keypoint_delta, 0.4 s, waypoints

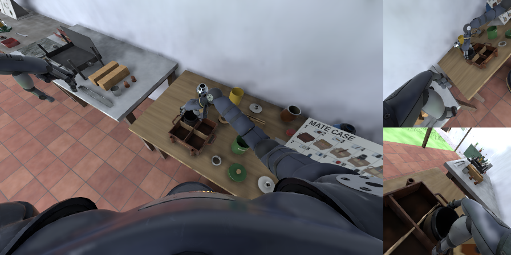R -3 619 433, -1 100 2, -95 -2 33, 96, tips 15 -12 123, 24 106 124, 6 106 126, -10 41 63, -22 39 58. L -423 302 305, 0 100 0, -71 0 -71, 53, tips 15 -13 125, 24 -80 126, 7 -81 126, -10 -40 66, -22 -39 59. Base. Head -5 60. Camera 704, 0 87 50, 100 0 0

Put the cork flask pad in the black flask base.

R500481500t500500500i500500500m500500500r500500502l500500502 L500500500497500497503500503t500500500i500500500m500500500r500500500l500500500 B500500500
